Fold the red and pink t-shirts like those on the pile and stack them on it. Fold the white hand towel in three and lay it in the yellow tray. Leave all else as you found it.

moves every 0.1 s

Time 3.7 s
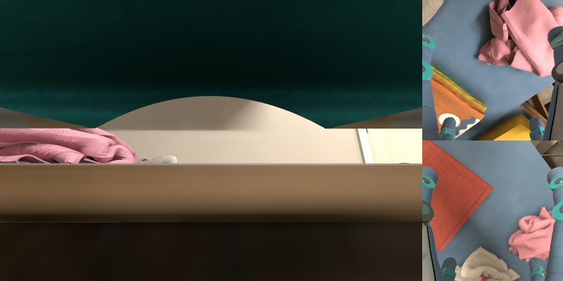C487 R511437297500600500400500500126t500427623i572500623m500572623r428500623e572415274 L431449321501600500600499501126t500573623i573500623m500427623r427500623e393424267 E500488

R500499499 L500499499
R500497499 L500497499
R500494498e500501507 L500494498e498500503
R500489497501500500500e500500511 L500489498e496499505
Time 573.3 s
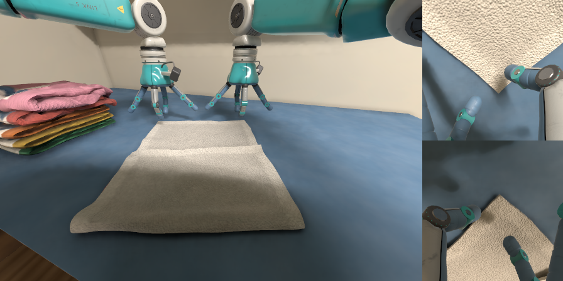C531 R521538351500600496505496400037t500475623i592500612m500525623r405500610e556484291 L462537349500600495504495400037t500525623i596500609m500475623r408500612e411476303 E506531

R501508499 L497507501
R501508499 L497507501
R502508499500501500500 L497507501
R502506499 L498506501
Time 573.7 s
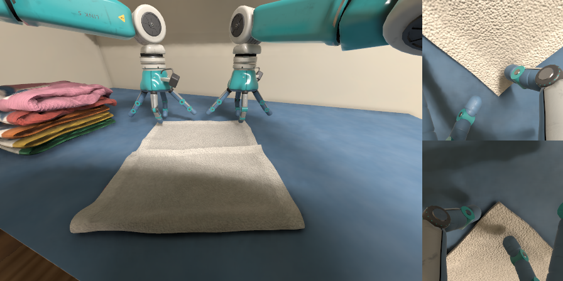C531 R521542351500600496504496400037t500475623i592500612m500525623r405500610e556486290 L461541350500600495504495400037t500525623i596500609m500475623r408500612e411478302 E506531

R501503499 L499503500
L499500499
hold
hold
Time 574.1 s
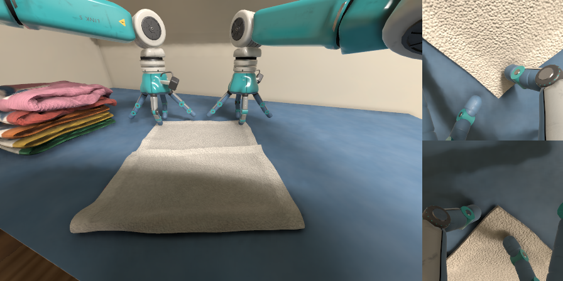C531 R521543351500600496504496400037t500475623i592500612m500525623r405500610e556487290 L461542350500600495504495400037t500525623i596500609m500475623r408500612e411479302 E506531

hold
R500500499 L500500499
R500501499 L500501499
R500502499 L500502499
R500502499 L500502499
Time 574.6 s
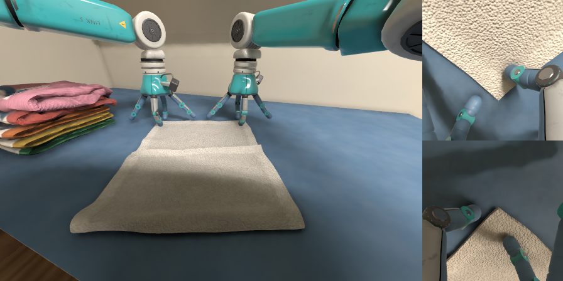C531 R521544351500600496504496400037t500475623i592500612m500525623r405500610e556487290 L461543350500600495504495400037t500525623i596500609m500475623r408500612e411479302 E506531

R500502499 L500502499
R500502499 L500502499
L500503499
hold
R500502499
hold
Lt500499501m500500501
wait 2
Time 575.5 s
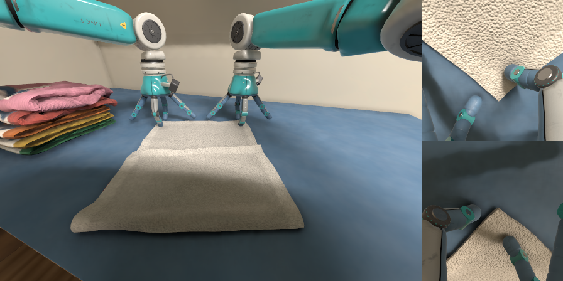C531 R521544351500600496504496400036t500475623i592500612m500525623r405500610e556487290 L461543350500600496504496400036t500525624i596500609m500475623r408500612e411480303 E506531

Lt500499500
Rt500505500m500496500 Lt500494499m500504500
Rm500495500 L500502499m500505500
Rt500506500 Lt500494500
Rt500506500m500499500 Lt500495500m500506500
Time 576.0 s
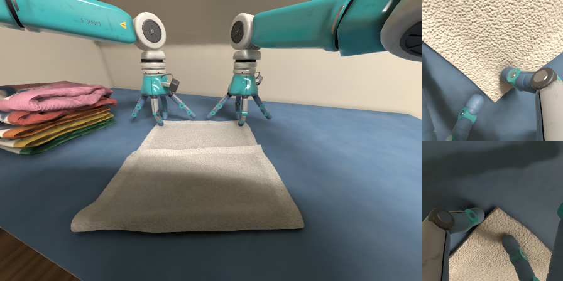C531 R521544351500600496504496400030t500480623i592500612m500524623r405500610e556487290 L461543350500600496504496400029t500521624i596500609m500478623r408500612e411480303 E506531

Rt500505500 Lt500495500m500506500
Rt500506500 Lt500499500m500505500
R500503500t500506500 Lm500506500
Rt500506500 L500503500t500500499m500506500
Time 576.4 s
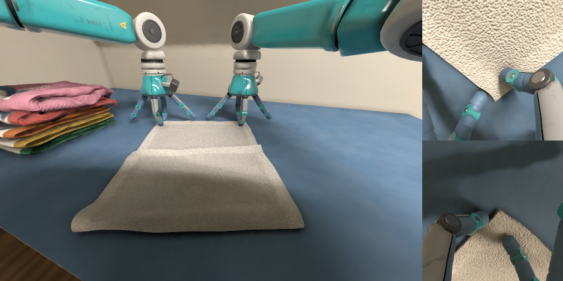C531 R521544352500600496504496400025t500486624i592500612m500524623r405500610e556487290 L461543350500600495504495400023t500520624i596500609m500484624r408500612e411480303 E506531

Rt500506500 Lm500506499
Rt500506499m500499500 Lm500506499
R500502499t500507499 Lm500506500
Rt500506499 Lm500505500
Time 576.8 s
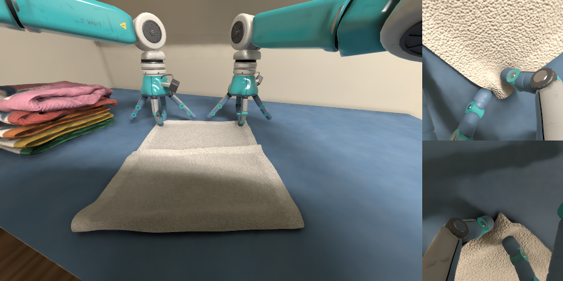C531 R521544351500600496504496400019t500492623i592500612m500524623r405500610e556487290 L461543350500600495504495400018t500520623i596500609m500489623r408500612e411480303 E506531

R500502500t500505500 Lm500505500
Rt500505500 Lm500506500
R500503500t500505500 Lm500506500
Lt500499500m500508502
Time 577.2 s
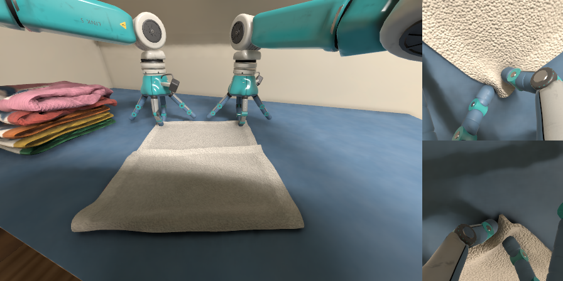C531 R521544351500600495504495400012t500499624i592500612m500524623r405500610e555487290 L461543351500600496504496400014t500521623i596500609m500494624r408500612e411480303 E506531

Rt500510493i503500498m500484494r500500499 Lm500508501
R500502500t500519485i501500500m500470484r502500502 Lt500494498m500512495
Rt500523479i497500502m500463475r505500504 L500505498t500483492i498500502m500525481r498500498
R500501500t500520482i494500504m500468478r506500504 Lt500474485i495500504m500535467r501500501
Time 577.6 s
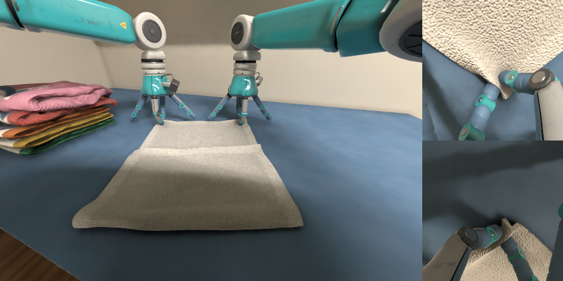C531 R521545351500600495504495400002t500504620i592500612m500519621r408500612e555487290 L461543350500600496504496400002t500517622i596500609m500502624r408500612e411480302 E506531

R500502500i494500504r506500504 L500502499t500475484i493500505m500534464r503500503
Ri497500502r506500504 Li494500505r504500503
Rt500519483r506500504 Li495500504r504500503
R500502500r506500503 L500502499i494500504r504500503
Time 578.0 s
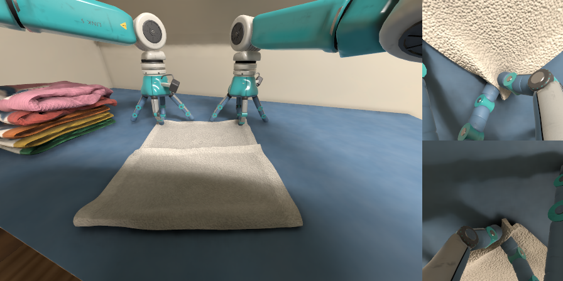C531 R521545351500600495504495400001t500504620i583500619m500519621r416500618e555487290 L461543350500600495504495400001t500515621i589500615m500501623r412500616e411480303 E506531

Ri502500499r506500503 L500503499
R500503500r505500503 Lt500477485
Rr506500503 Li495500503
Li495500503
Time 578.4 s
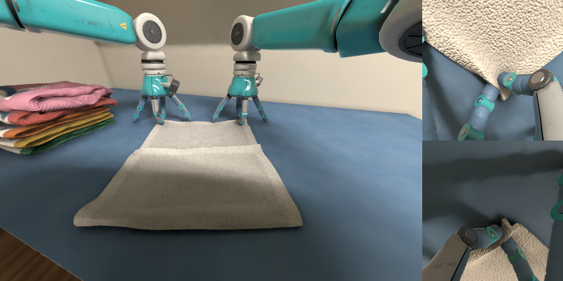C531 R521545351500600495504495400001t500504620i584500618m500519620r421500620e555487290 L461544350500600496504496400001t500515621i582500619m500501623r415500617e411480303 E506531

Rr503500501 Li495500503
Rr503500501
R500502500r504500502
hold
R500503500
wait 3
L500504499
hold
hold
R499496501501500499500 L500499498
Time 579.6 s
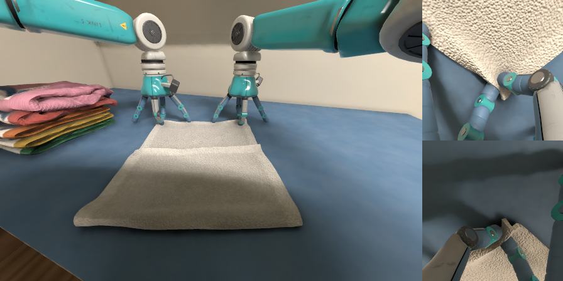C531 R521545351500600495504496400001t500504620i585500618m500519620r422500621e555487290 L461544350500600496504496400001t500515621i579500621m500501623r415500617e411480303 E506531

R499490501 L500494497501500500500
R500485501 L500488497
R500481499501499500500 L500483495
R500479496502499500500 L501481492501500500500
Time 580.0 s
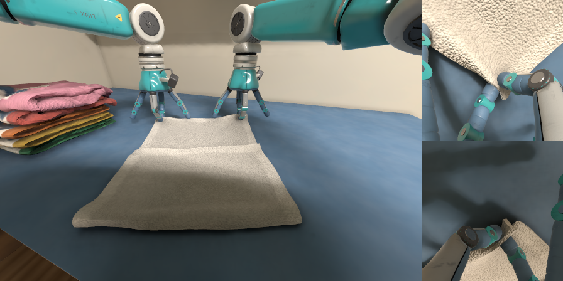C531 R521540352500600497504497400001t500504620i585500618m500519621r425500622e557486290 L461540349500600497504496400001t500515621i579500621m500501623r415500617e409477302 E506531

R500479493502500500500 L500481490502500500500
R500479488 L500479488
R500478484501500500500 L500477485501500500500
R501479482502500500500 L500478483502500501500
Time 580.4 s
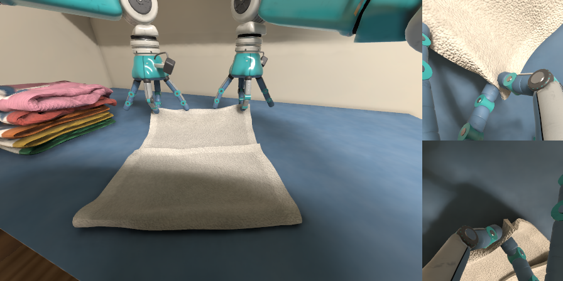C531 R521532348500600499504499400001t500504620i585500618m500519621r425500622e565487291 L461532345500600498504498400001t500515621i579500621m500501623r415500617e405473301 E506531

R501481481502500500500 L499481482
R500483480502500500500e518501500 L499483481501500500500
R500484478e520496500 L500484479501500500500
R501485476501500500500e520494500 L500485476502500500500
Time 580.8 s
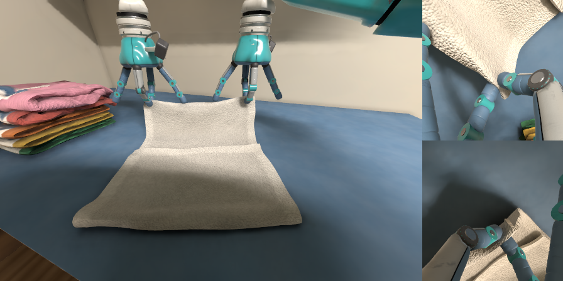C531 R521525340500600502504502400001t500504620i585500618m500519621r425500622e573487291 L461525337500600501504501400001t500515621i579500621m500501623r415500617e400469299 E506531

R501486474502500500500e520493500 L500485474502500500500
R500487473e520492499 L500487473502500500500
R500489473501500500500e518491499 L501489473
R500491473501500500500e518491498 L500492474501500500500
